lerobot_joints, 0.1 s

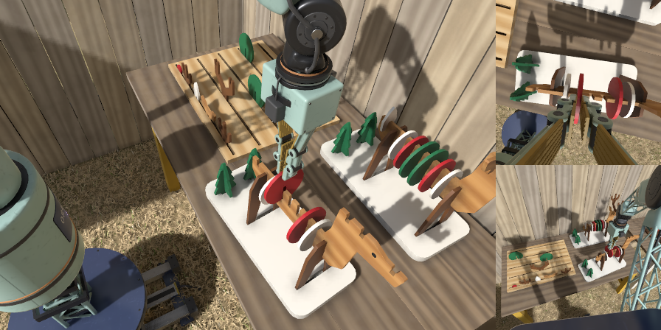R joints 26 28 111 0 42 -33, 645 -303 291, 0 1 -100, 10 -99 -1, 7. Torso joints 128. Base. Camera 336 -698 875, 31 57 -76, 89 -46 1
{"j1.pos": 26.4, "j2.pos": 27.6, "j3.pos": 110.7, "j4.pos": 0.5, "j5.pos": 42.1, "j6.pos": -32.6, "grip.pos": 4, "t1.pos": 128.0, "forward.pos": 0.0, "left.pos": 0.0, "turn_left.pos": 0.0}

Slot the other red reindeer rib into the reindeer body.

{"j1.pos": 26.4, "j2.pos": 28.9, "j3.pos": 111.8, "j4.pos": 0.5, "j5.pos": 39.5, "j6.pos": -32.6, "grip.pos": 0, "t1.pos": 128.0, "forward.pos": 0.0, "left.pos": 0.0, "turn_left.pos": 0.0}
